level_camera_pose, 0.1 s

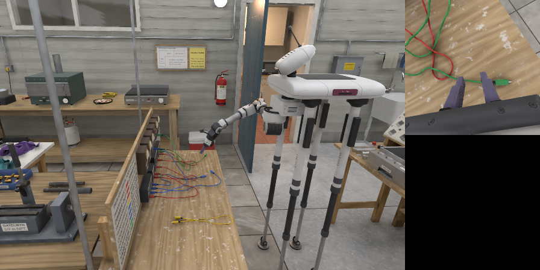R 8 818 1702, -47 88 8, 21 2 98, 32. Base. Camera 889, 0 37 93, 100 -1 0
R502705676453588508521502598032 B500500500

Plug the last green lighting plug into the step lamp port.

R502705676455586521546502589032
